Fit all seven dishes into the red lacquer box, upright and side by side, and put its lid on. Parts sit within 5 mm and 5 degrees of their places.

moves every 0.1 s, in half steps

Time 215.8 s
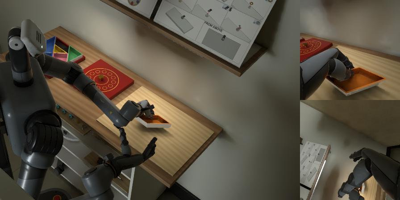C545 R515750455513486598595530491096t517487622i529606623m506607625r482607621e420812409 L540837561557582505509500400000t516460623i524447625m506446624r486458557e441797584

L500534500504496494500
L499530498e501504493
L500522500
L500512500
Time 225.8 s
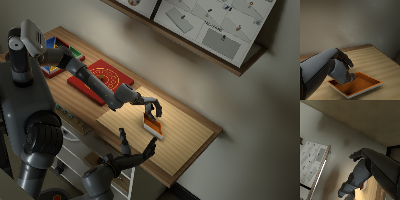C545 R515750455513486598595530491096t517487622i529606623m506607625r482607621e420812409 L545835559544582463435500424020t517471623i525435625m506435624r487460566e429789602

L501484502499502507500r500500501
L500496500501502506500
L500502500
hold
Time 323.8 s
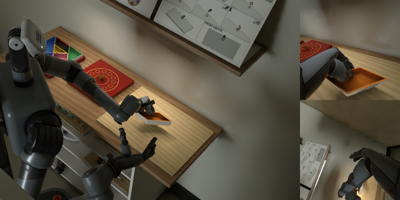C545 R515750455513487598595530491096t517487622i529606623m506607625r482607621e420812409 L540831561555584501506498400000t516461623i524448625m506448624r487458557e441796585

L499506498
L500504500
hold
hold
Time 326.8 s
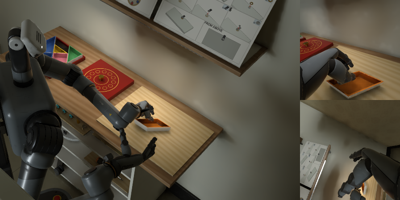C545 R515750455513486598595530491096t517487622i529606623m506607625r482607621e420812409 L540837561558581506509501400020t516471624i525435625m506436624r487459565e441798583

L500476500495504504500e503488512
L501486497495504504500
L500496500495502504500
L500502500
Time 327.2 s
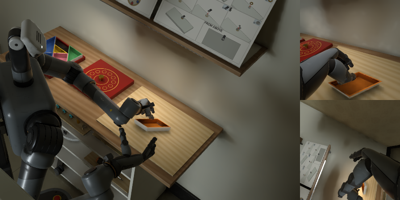C545 R515750455513486598595530491096t517487622i529606623m506607625r482607621e420812409 L540834561555583502507498400020t517471624i525435625m506436624r487460567e441797584

L500504500499500503500
hold
hold
L500504500
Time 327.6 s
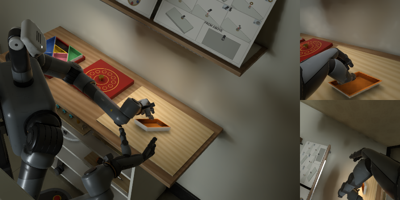C545 R515750455513486598595530491096t517487622i529606623m506607625r482607621e420812409 L540835560555584502507498400020t517471624i525435625m506436624r487460567e441797584

L500510500
L500520500
L500528500502498499500
L498532501
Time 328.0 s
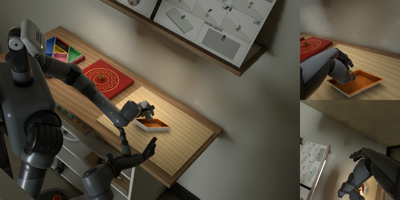C545 R515750455513487598595530491096t517487622i529606623m506607625r482607621e420812409 L540839561555584503508498400020t517471624i525435625m506436624r487460567e441798583

L497530499500498500500
L499522498
L500514500
hold
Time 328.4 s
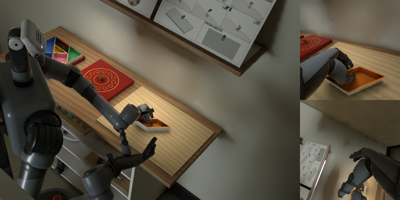C545 R515750455513486598595530491096t517487622i529606623m506607625r482607621e420812409 L540843560555584503509498400020t517471624i525435625m506436624r487460566e440799582

hold
hold
Lt500494500i500505500m500504501
hold
Lt500494500i499505500m500505500
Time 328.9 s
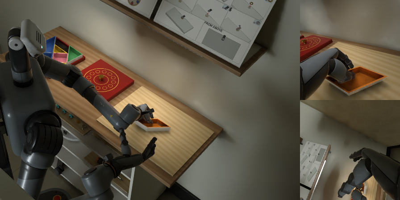C545 R515750455513486598595530491096t517487622i529606623m506607625r482607621e420812409 L540843560554584503509498400011t517467624i525439625m506439625r487460566e440799582

Lt500495500i499506500m500506500
Lt500495500m500506500
Lt500495500i499506500m500505500
Lt500495500i499506500m500505500
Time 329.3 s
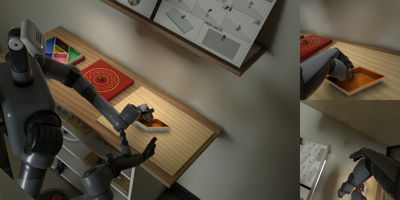C545 R515750455513486598595530491096t517487622i529606623m506607625r482607621e420812409 L540843561554584503509498400001t517462624i524444625m506444625r487460566e440799582

Lt501486494i499508497m500507496r500500499
Lt504471485i499514492m500514491r500500497
Lt506461476i498520489m500519487
L500500500m500518489r500500497
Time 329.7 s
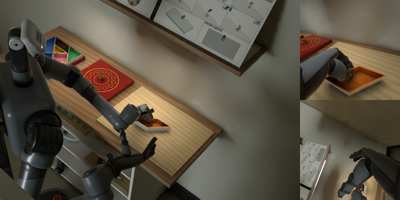C545 R515750455513486598595530491096t517487622i529606623m506607625r482607621e420812409 L540844561555584503509498400000t517459623i524446624m506446624r487459563e440799582

L500492500t506463478r500500497
L500480500t506465481i498519491m500517490
L500466500t505472486i499515493m500514492r500500497e506488508
L500458500500502500500t505473487m500513493e507484514
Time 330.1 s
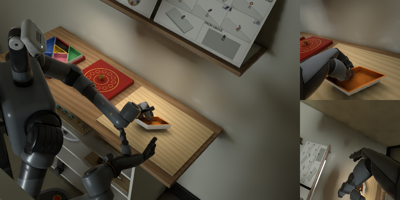C545 R515750455513486598595530491096t517487622i529606623m506607625r482607621e420812409 L540839560555584503509498400000t517459623i524445624m506446624r487459560e440798583

L502452499500508500500t505471486m500514493r500499497
L504454500500516500500t505468483i499518492m500516491
L505460502500526500500t506464480i498519491m500518490
L507472501499536498500t507463478i498520490m500519489r500499499
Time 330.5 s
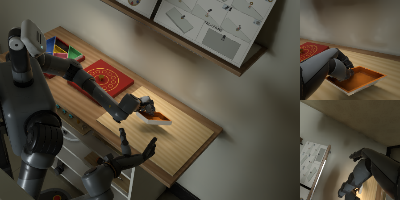C545 R515750455513486598595530491096t517487622i529606623m506607625r482607621e420812409 L541830560555584495493498400000t517459623i524446624m506446624r487458557e440795588

L510486502499544498500e474478548
L512494501500550500500r500499499e472474549
L513496500498552501500e471474547
L513502500498550501500e472476540
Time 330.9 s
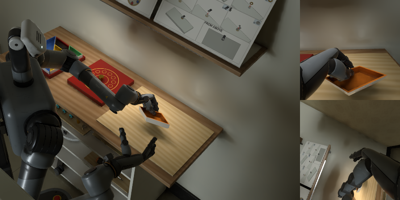C545 R515750455513486598595530491096t517487622i529606623m506607625r482607621e420812409 L543829560549584475458498409000t517459623i524446624m506446624r486457556e434790598

L512506501499546498500e475480532
L509508500499538498500e483482524
L504512500498528501500
L504510500498518501500
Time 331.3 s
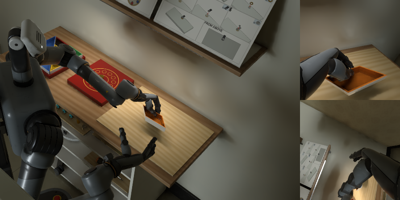C545 R515750455513486598595530491096t517487622i529606623m506607625r482607621e420812409 L545831559541583463437498423000t517459623i524446624m506446624r486457556e430786603

L503510501500510500500
L500506500
hold
hold
L500504500499500498500
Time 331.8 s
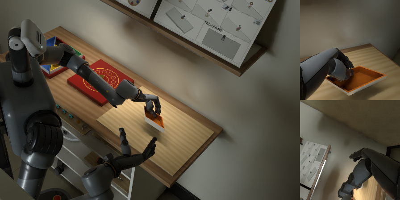C545 R515750455513486598595530491096t517487622i529606623m506607625r482607621e420812409 L545832559541583462434498425000t517459623i524446624m506446624r486457556e430786603

L500512500
L497522499503502496500
L499530498504504494500
L499534498504502494500
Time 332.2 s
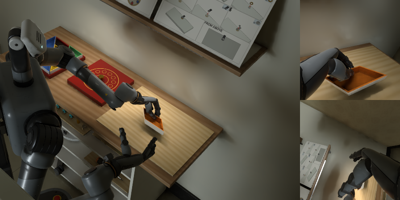C545 R515750455513487598595530491096t517487622i529606623m506607625r482607621e420812409 L545836559542583463433501426000t517459623i524445624m506446624r486457556e429789602

L498534501502502495500
L498530501
L497524499e500506496
L500514500
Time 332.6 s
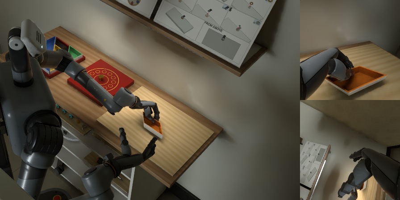C545 R515750455513487598595530491096t517487622i529606623m506607625r482607621e420812409 L545843559544582463433503426000t517459623i524446624m506446624r486457556e428792600

L500506500
L500502500
hold
hold
L500498500502500499500t503480492i499511496m500510495
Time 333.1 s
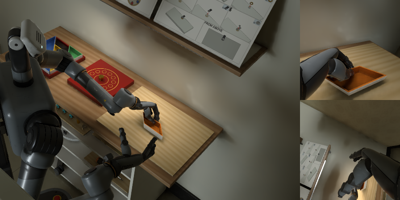C545 R515750455513486598595530491096t517487622i529606623m506607625r482607621e420812409 L545844559544582464433503426000t517459623i524445624m506446624r486457556e428792600

L500494500t499500500i500501500m500501500
Lt500501500i500499500m500499500
Lt500501500i500498500m500498500
Lt500501499i500498499m500498499
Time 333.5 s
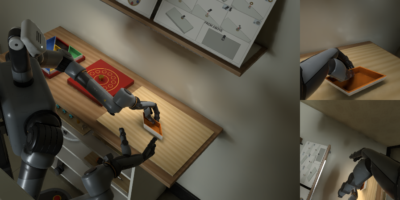C545 R515750455513486598595530491096t517487622i529606623m506607625r482607621e420812409 L545843559544582464433504426002t516462623i524443625m506444625r486457556e428792600

L500498500t500501499i500497499m500497499
L500496500t500508500i501492500m500492500r500501504
L500494500r500501505
L500484500498500501500t500507501m500494501r500501505
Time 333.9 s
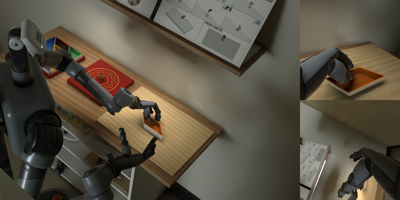C545 R515750455513486598595530491096t517487622i529606623m506607625r482607621e420812409 L545842559544582464433504426016t516469623i525436625m506437624r487458560e428792600

L500472500r500501505
L500466500497498504500m500499500r500501505
L498468501498498505500r500501504
L501474502498498505500
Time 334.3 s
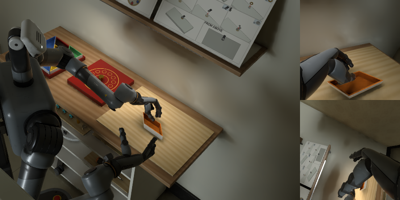C545 R515750455513486598595530491096t517487622i529606623m506607625r482607621e420812409 L545835559543583463433501426020t516471624i525435625m506435625r487460566e428789602

L501484502496498506500e510484506
Lr500500501e508488503
L500502500499498503500
hold
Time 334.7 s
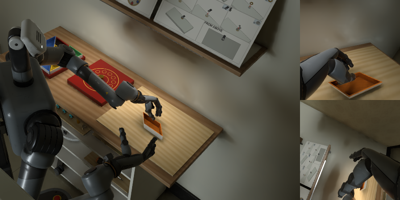C545 R515750455513486598595530491096t517487622i529606623m506607625r482607621e419812409 L545834559541583462434498425020t516471624i525435625m506435625r487460567e430787603

hold
hold
L500504500
L500510500
L500520500
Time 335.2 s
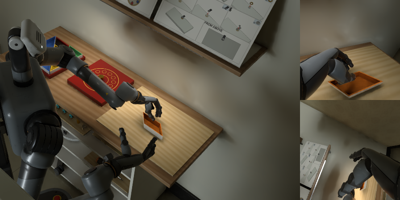C545 R515750455513486598595530491096t517487622i529606623m506607625r482607621e419812409 L545836559541583462434498425020t516471624i525435625m506435625r487460567e430788602

L499528498
L499532498
L499532498
L499524498
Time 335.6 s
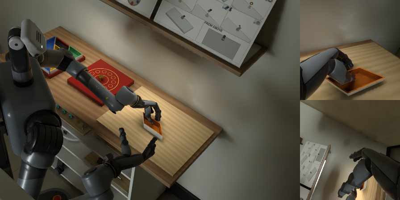C545 R515750455513487598595530491096t517487622i529606623m506607625r482607621e419812409 L545842559541583462434498425020t516471624i525435625m506435625r487460567e429791600

L498514501502500499500
L498506501
hold
hold
Lt500496500i500503500m500503500
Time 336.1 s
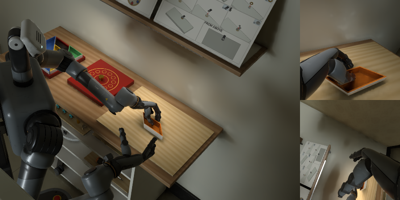C545 R515750455513486598595530491096t517487622i529606623m506607625r482607621e419812409 L545843559541583463434499425020t516471624i525435625m506435625r487460566e429791600

Lt500494500i500505500m500505500
Lm500505500
Lt500495500i500505500m500505500
Lt500495500i500505500m500505500
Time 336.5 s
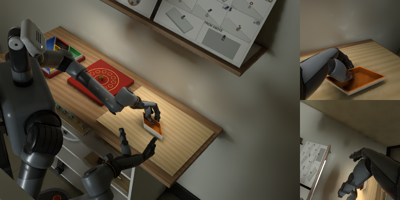C545 R515750455513486598595530491096t517487622i529606623m506607625r482607621e419812409 L545843559541583463434499425007t516465624i525441625m506441625r487460566e429791600

Lt500495500i500505500m500505500
Lt500495500i499506500m500505500
Lt500498500i500501500m500501500
Lt502485494i499508497m500507496r500500499
Lt504470485i499515492m500514491r500500497
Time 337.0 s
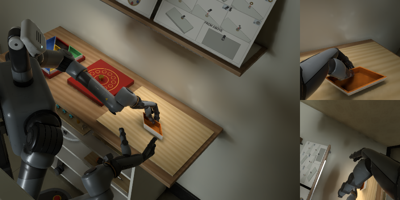C545 R515750455513486598595530491096t517487622i529606623m506607625r482607621e419812409 L545843559541583463434499425000t516461624i524445625m506445625r487460566e429791600

Lt506462477i498520490m500519488
L499496498r500500497
L500488500t507463478i498521490m500519489r500500497
L500474500t507466481i498519491m500518490e503484512
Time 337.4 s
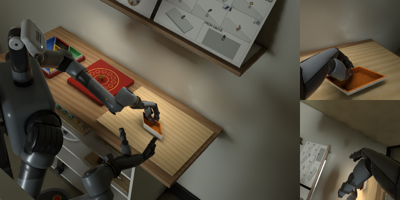C545 R515750455513487598595530491096t517487622i529606623m506607625r482607621e420812409 L545843559541583463434499425000t516459623i524445624m506445624r487459562e429791600

L500462500t505472486i499516493m500514492r500500497
L498452501500494500500
L497450499500488500500t506468483i499518492m500516491r500499497
L494458501500480500500t507465480i498520491m500518490
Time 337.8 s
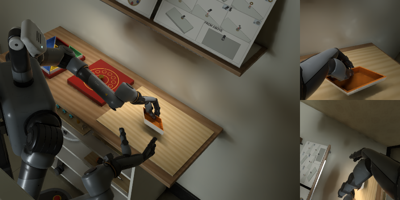C545 R515750455513486598595530491096t517487622i529606623m506607625r482607621e420812409 L544834559543583465438499422000t516459623i524445624m506445624r487459559e430788602

L492466502498472501500t507463478i498521490m500519489r500499498
L489480501498460501500r500499499e519510480
L488490499500452500500r500499499e527516469
L488496499500450500500e531522458
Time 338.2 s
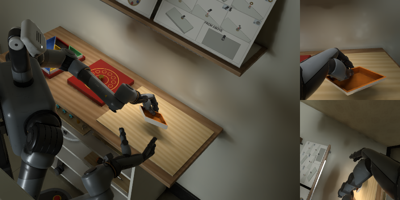C545 R515750455513486598595530491096t517487622i529606623m506607625r482607621e420812409 L542829560551583477462498408000t516459623i524445625m506445624r487458557e433790598

L488500499500448500500e531522454
L488504499500452500500
L491508500501458502500
L494512501501468502500
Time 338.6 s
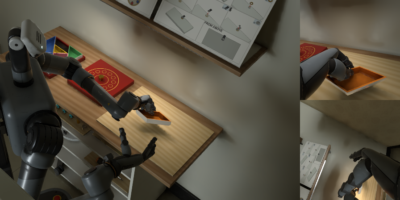C545 R515750455513487598595530491096t517487622i529606623m506607625r482607621e420812409 L540829560555583496496498400000t516459623i524445625m506445624r486457557e439795589

L496512500500478500500
L496510500500488500500
L498508501500494500500
hold
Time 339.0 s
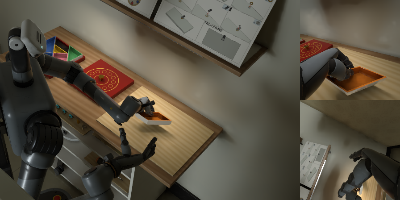C545 R515750455513487598595530491096t517487622i529606623m506607625r482607621e420812409 L540832561555584502507498400000t516459623i524445625m506445624r486457557e441797585

hold
hold
L499504498
L499510498502500499500
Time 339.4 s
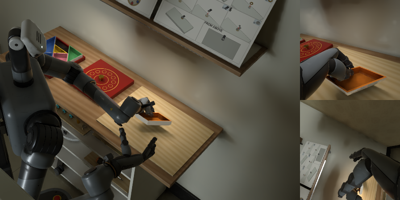C545 R515750455513486598595530491096t517487622i529606623m506607625r482607621e420812409 L540833560555583502507498400000t516459623i524445625m506445624r486457557e441797584

L499522498505500496500
L500530500505500496500
L499534498505498496500e497504495
L499536498505498496500
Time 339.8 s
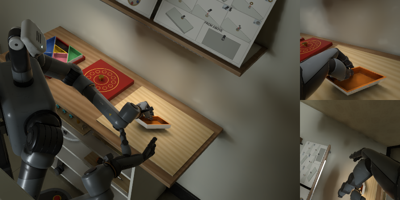C545 R515750455513487598595530491096t517487622i529606623m506607625r482607621e420812409 L540839560558582506508501400000t516459623i524445625m506445624r486457557e440798583

L500528500503500496500
L497522499
L498514501
L500508500
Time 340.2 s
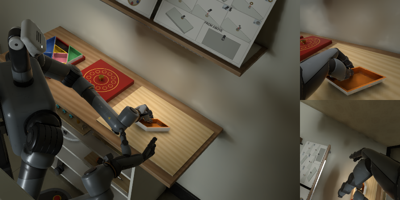C545 R515750455513486598595530491096t517487622i529606623m506607625r482607621e420812409 L540843560558581506508502400000t516459623i524445625m506445624r486457556e440799582

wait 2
Lt508464479i498522489
hold
Lt506471485i499517492m500514492
L500498500t502490496i500506498m500505498
L500494500t500501500i500499500m500499500
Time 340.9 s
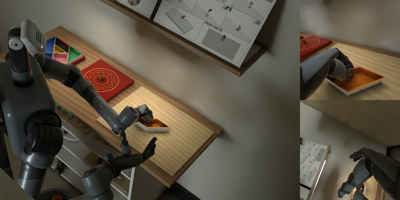C545 R515750455513486598595530491096t517487622i529606623m506607625r482607621e420812409 L540843560558581506508502400000t516460623i524445625m506445624r486457557e440799582

L500494500
Lt500501500i500498500m500498500
Lt500501500i500498500m500498500
Lt500505500i501494500m500494500r500501502
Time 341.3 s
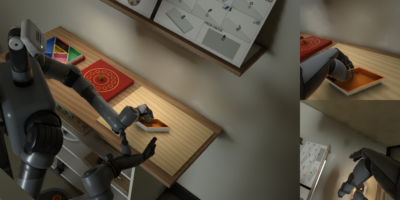C545 R515750455513486598595530491096t517487622i529606623m506607625r482607621e420812409 L540843560558581506508502400004t516462623i524442625m506442624r486457557e440799582

L500498500t500509500i501492500m500492500r500501505
L500496500t501508500m500494500r500501505
L500484500r500501506
L500472500i500499500r500501505
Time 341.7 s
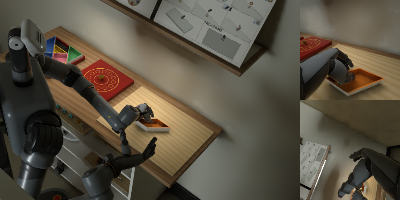C545 R515750455513486598595530491096t517487622i529606623m506607625r482607621e420812409 L540840560558581506508502400019t517471623i525435625m506435624r487459563e440799582

L499466503497500504500r500501504
L499468503495500504500e505488511
L501476502495500504500r500500501
L500486500495500504500
